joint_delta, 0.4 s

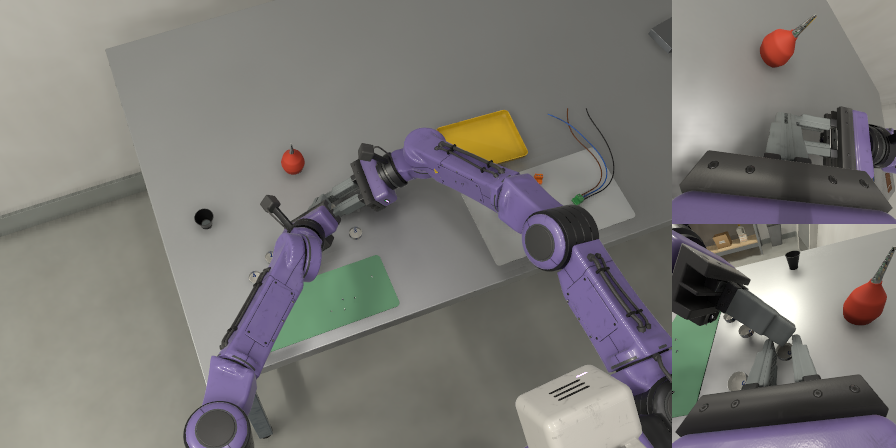R joints 95 8 23 40 62 -68 89, 693 -58 18, 17 85 -50, 98 -20 0, 24. L joints 82 19 83 70 61 30 59, 699 -39 34, 60 -55 -59, -17 -80 57, 3. Torso joints 708. Camera 103 255 1325, 38 -21 -90, -49 -87 -1

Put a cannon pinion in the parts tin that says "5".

R498499499496499499502497 L499499500498499499500506
